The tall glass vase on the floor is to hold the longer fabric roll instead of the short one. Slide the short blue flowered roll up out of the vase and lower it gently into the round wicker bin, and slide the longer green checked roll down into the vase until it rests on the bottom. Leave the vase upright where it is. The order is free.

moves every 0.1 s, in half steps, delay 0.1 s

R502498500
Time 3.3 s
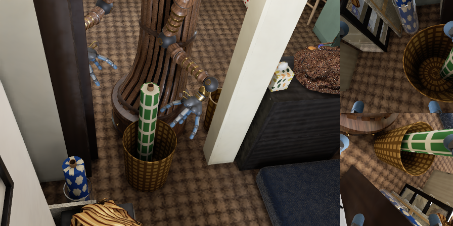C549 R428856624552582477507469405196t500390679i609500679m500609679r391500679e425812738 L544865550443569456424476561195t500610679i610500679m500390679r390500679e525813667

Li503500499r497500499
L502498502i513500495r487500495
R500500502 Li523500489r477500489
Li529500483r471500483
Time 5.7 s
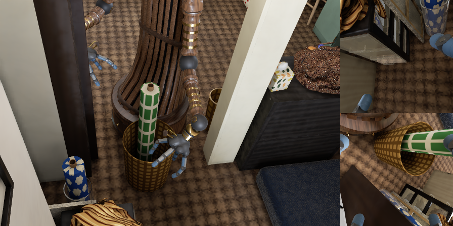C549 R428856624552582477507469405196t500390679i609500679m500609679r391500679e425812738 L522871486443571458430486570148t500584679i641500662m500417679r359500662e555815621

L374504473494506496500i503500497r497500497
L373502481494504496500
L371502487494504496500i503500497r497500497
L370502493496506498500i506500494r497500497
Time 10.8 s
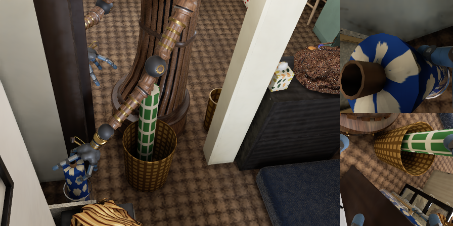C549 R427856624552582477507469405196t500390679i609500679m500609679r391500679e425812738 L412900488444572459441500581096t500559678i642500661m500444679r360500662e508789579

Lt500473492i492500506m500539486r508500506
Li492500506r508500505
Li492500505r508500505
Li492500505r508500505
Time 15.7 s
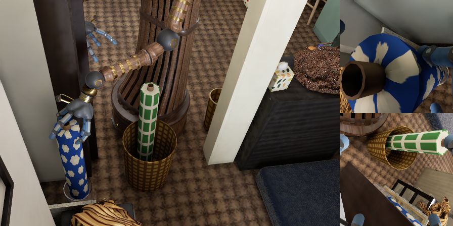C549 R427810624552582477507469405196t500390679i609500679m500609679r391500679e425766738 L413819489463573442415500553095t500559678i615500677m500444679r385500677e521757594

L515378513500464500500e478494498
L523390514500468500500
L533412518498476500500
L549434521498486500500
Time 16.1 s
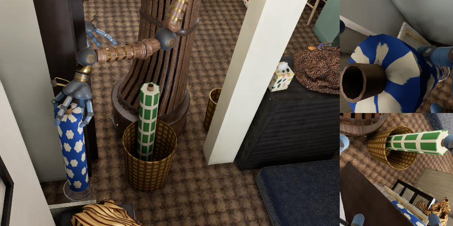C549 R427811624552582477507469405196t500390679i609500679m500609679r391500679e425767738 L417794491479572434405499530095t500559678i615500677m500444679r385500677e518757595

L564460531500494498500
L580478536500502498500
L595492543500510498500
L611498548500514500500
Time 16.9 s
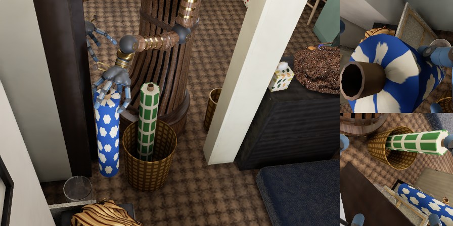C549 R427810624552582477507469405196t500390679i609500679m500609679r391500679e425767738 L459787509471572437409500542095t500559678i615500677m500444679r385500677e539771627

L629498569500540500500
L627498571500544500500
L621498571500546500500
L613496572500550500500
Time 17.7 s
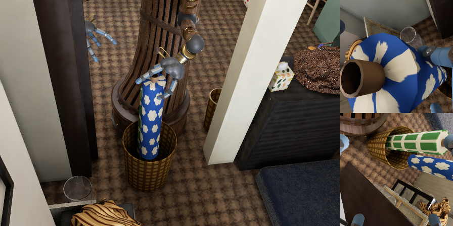C549 R428810624552582477507469405196t500390679i609500679m500609679r391500679e425767738 L509787539439572468455501589095t500559678i615500677m500444679r385500677e548771660

L551496550502538500500
L539496539500532502500
L528496532500526502500
L518496525502520500500
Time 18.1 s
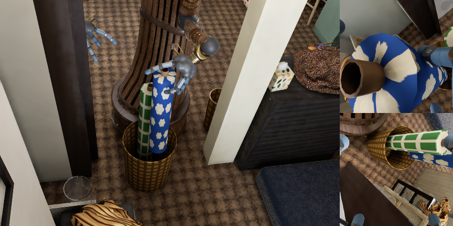C549 R428810624552582477507469405196t500390679i609500679m500609679r391500679e425767738 L519787550433572485479501598095t500559678i615500677m500444679r385500677e549772657

L511494521502514500500
L505494514500510502500
L505496510500506502500
hold
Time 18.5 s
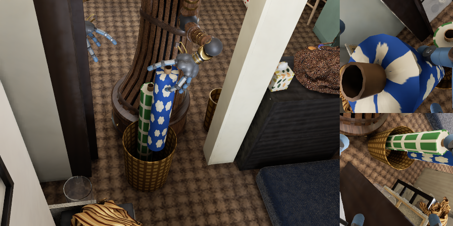C549 R428810624552582477507469405196t500390679i609500679m500609679r391500679e425767738 L522788553432572491488500599095t500559678i615500677m500444679r385500677e549772655

hold
hold
hold
hold
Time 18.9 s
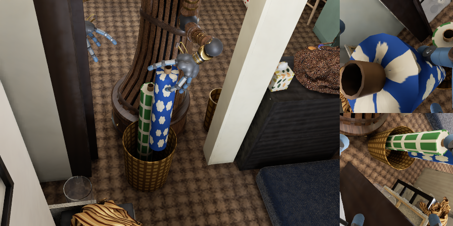C549 R428810624552582477507469405196t500390679i609500679m500609679r391500679e425767738 L522788554431572492488500599095t500559678i615500677m500444679r385500677e549772655

L500496502
L498496502
L500496502
hold
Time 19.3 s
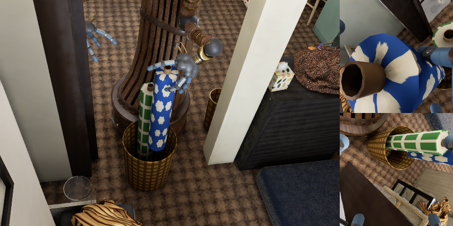C549 R428810624552582477507469405196t500390679i609500679m500609679r391500679e425767738 L521788554431572492488500599095t500559678i615500677m500444679r385500677e549772655

hold
L502496502
L502498502
L504508502
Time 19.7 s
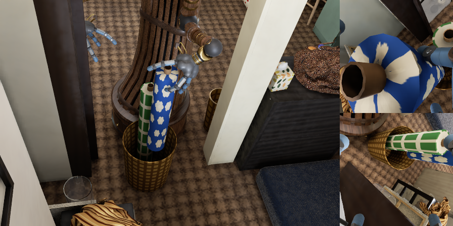C549 R428810624552582477507469405196t500390679i609500679m500609679r391500679e425767738 L521788554431572492488500599095t500559678i615500677m500444679r385500677e549772655

L504520502500502500500
L504540500
L504558500500504500500
L504578500500508500500
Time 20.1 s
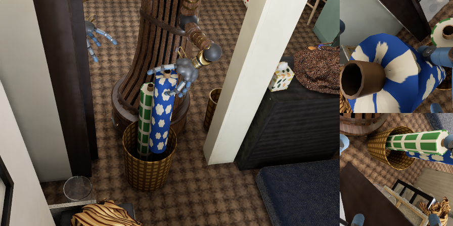C549 R428810624552582477507469405196t500390679i609500679m500609679r391500679e425767738 L522796553431572493489500599095t500559678i615500677m500444679r385500677e549772657

L504596500500512500500
L504608500500514500500
L504614498498516500500
L504616498498516498500
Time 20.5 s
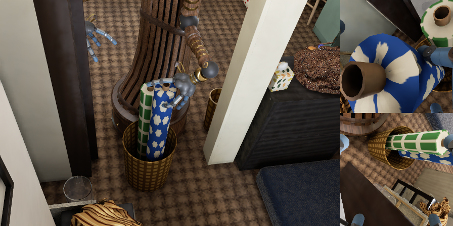C549 R428810624552582477507469405196t500390679i609500679m500609679r391500679e425767738 L522820553430572500500500600095t500559678i615500677m500444679r385500677e550772656

L504618498500514498500
L504618500500510498500
L502616502500506498500
L502616502
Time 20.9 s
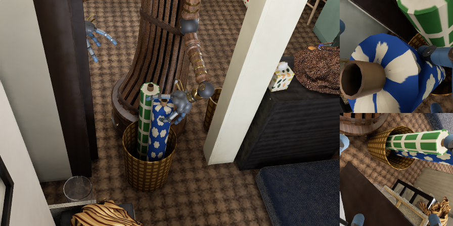C549 R428810624552582477507469405196t500390679i609500679m500609679r391500679e425767738 L522848553431572507510500599095t500559678i615500677m500444679r385500677e550772648

L502618502
L504616502
L504612500
L504598500
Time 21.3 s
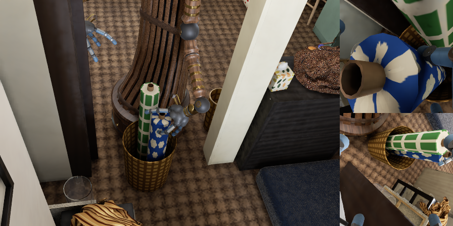C549 R428810624552582477507469405196t500390679i609500679m500609679r391500679e425767738 L522875553430571508511500599095t500559678i615500677m500444679r385500677e551772637

L502586500
L504572502m500539486
L504560502
L502542502
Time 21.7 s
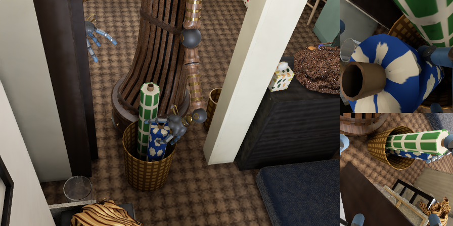C549 R428810624552582477507469405196t500390679i609500679m500609679r391500679e425767738 L522897553430571507511500599095t500559678i615500677m498444679r385500677e553769614

L502524502
L502510502m506539486
hold
L502504502
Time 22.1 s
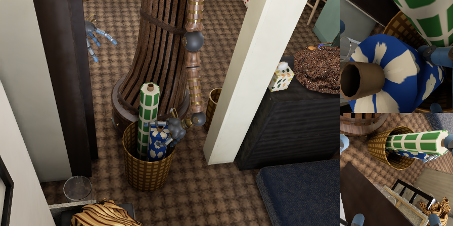C549 R428810624552582477507469405196t500390679i609500679m500609679r391500679e425767738 L522900553431572508510499599095t500559678i615500677m499444679r385500677e554767608

Lm501538486
hold
hold
L502496500500500500500
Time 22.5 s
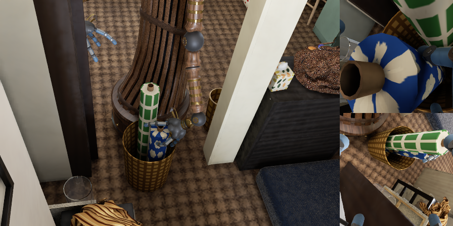C549 R428810624552582477507469405196t500390679i609500679m500609679r391500679e425767738 L522900553431572509510498599095t500559678i615500677m500444679r385500677e554766607

hold
hold
hold
hold
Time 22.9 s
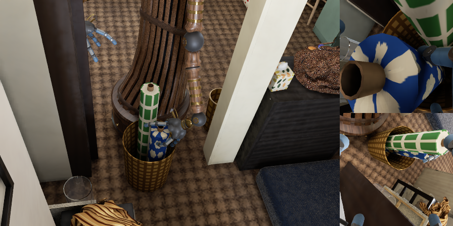C549 R428810624552582477507469405196t500390679i609500679m500609679r391500679e425767738 L523900552431572509510498599095t500559678i615500677m500444679r385500677e554766607

L502494502500500500500
hold
L500496500
hold
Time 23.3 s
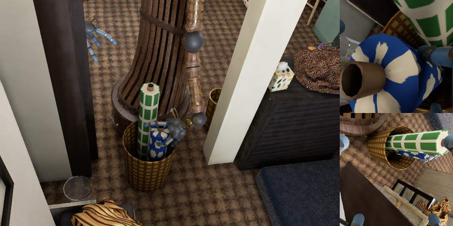C549 R428810624552582477507469405196t500390679i609500679m500609679r391500679e425767738 L523900552431572509510498599095t500559678i615500677m499444679r385500677e554767608

L500500502t500483496m501524493
L498504504496498500500t500497499m500504499
L498506504t500501500m500499500
L500506504496498498500t500501500m499499500
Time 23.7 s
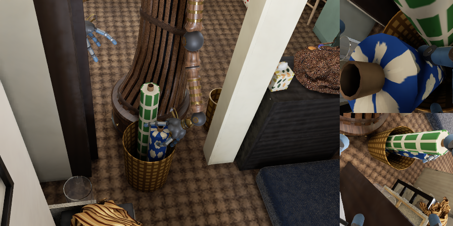C549 R428810624552582477507469405196t500390679i609500679m500609679r391500679e425767738 L522900553431572507510499600097t500560678i615500677m500443679r385500677e554767608

L500504502498496500500t500501500m499498500
L500502504500496500500t500502500m499498500
L500492500500496500500t500507500i512500495m500491500r488500494
L498476504t500514500i520500489m500486500r483500491
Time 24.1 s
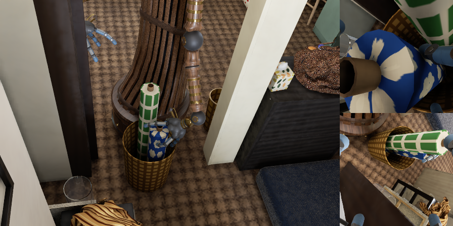C549 R428810624552582477507469405196t500390679i609500679m500609679r391500679e425767738 L522901553431572505507500600103t500563679i616500677m499441679r385500677e554767610

L496456504t500520500m500483500r483500490
L492438501498498500500t500523499i516500489m500482500r485500490
L488424497498496502500t500519498i512500491r488500491
L481408487500494502500t500502500i509500493r491500493
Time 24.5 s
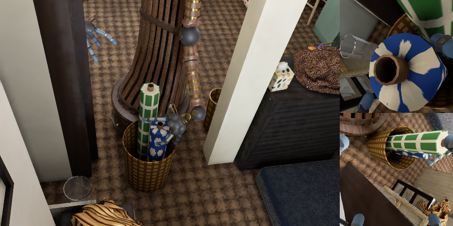C549 R428810624552582477507469405196t500390679i609500679m500609679r391500679e425767738 L521890553432573504506500600149t500589678i638500664m500421679r364500665e551771625

L474394472500490504500t500493501i505500496r493500495
L466390464500486504500t500491501i503500497
L461392463500486504500r498500498
L454392469500488504500i501500499
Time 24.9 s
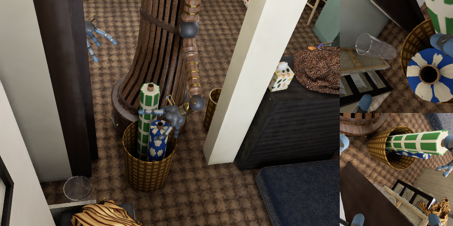C549 R428810624552582477507469405196t500390679i609500679m500609679r391500679e425767738 L514864545432573497496500600148t500584679i645500658m500417679r355500658e550772642

L448392476500490506500r499500499
L446394498500492506500r497500497
L444396522r497500497
L448406550498506504500r495500496
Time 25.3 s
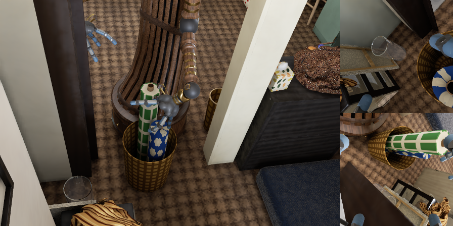C549 R427810624552582477507469405196t500390679i609500679m500609679r391500679e425767738 L504844543431572493490500599148t500584679i646500657m499417679r358500661e551772648

L455416571500516504500
L466430590502530504500r495500496
L477442601500540504500r497500497
L497456606500546504500r499500499
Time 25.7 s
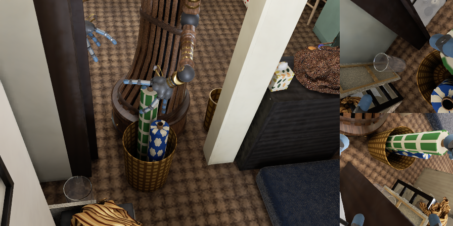C549 R427810624552582477507469405196t500390679i609500679m500609679r391500679e425767738 L494826560430571504506500600148t500584679i646500657m500417679r355500658e553771660

L514470609502550504500
L531486596504544504500
L545500575504536502500
L547510549502524500500
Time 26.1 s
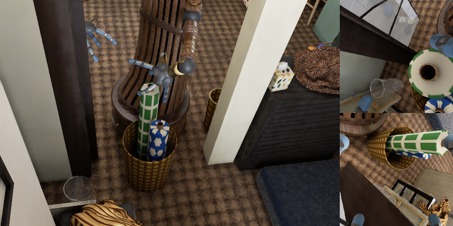C549 R427810624552582477507469405196t500390679i609500679m500609679r391500679e425767738 L500821584434570528540501592148t500584679i646500657m500417679r354500658e556769668

L536512525502514500500
L521508512
hold
hold
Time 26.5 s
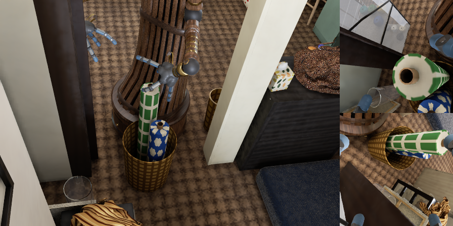C549 R427810624552582477507469405196t500390679i609500679m500609679r391500679e425767738 L505823588436570532545500589148t500584679i646500657m500417679r354500658e557769669

L502500500
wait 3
L502500500
hold
hold
L502514502t500498500m500502500
L502532502t500495500m500505500
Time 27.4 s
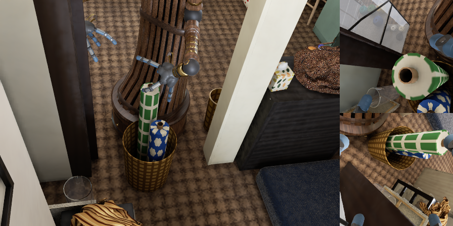C549 R427810624552582477507469405196t500390679i609500679m500609679r391500679e425767738 L505823587436570532545500589148t500584679i646500657m500417679r354500658e557769668

L502550500e492502495
L502562500t500496500m500505500
L500572500m500505500
L500576502m500505500
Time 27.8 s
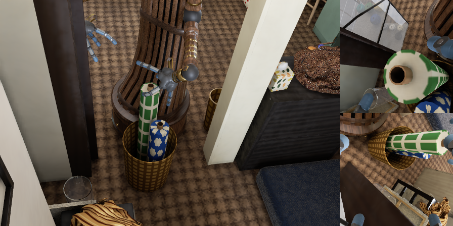C549 R427810624552582477507469405196t500390679i609500679m500609679r391500679e425767738 L505833587436569533545500589138t500579679i646500657m500421679r354500658e556770667

L502572502t500498500m500505500
L502562502t500497500m500505500
L502548500t500496500m501505500
L502534500t500495500m500505500
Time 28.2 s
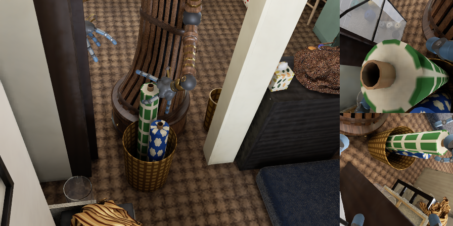C549 R427810624552582477507469405196t500390679i609500679m500609679r391500679e425767738 L505851587436569533546500589128t500576679i646500657m500428679r354500658e555771663

L502516502t500495500m500505500
Lt500495500m500505500
Lt500495500m500505500
Lt500495500m500505500
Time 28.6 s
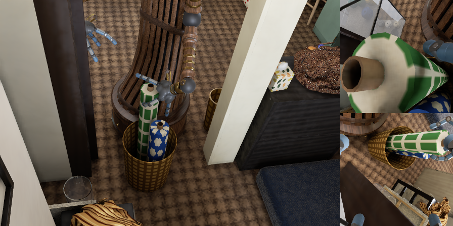C549 R427810624552582477507469405196t500390679i609500679m500609679r391500679e425767738 L505854587436570533545500589118t500571679i646500657m500433679r354500658e555771662

Lt500495500m500505500
Lt500495500m500505500
Lt500495500m500505500
Lt500495500m500505500
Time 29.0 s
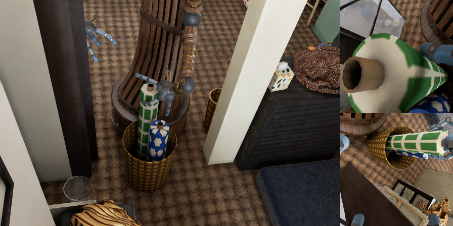C549 R427810624552582477507469405196t500390679i609500679m500609679r391500679e425767738 L505854587436570532545500589106t500564679i646500657m500439679r354500658e555771663

Lt500496500m501500500
Lt500500501m500501500
Lt500491498i497500503m500516496r503500502
Lt500481495i493500506m500531491r506500505
Lt500473491i492500506m500539486r508500506
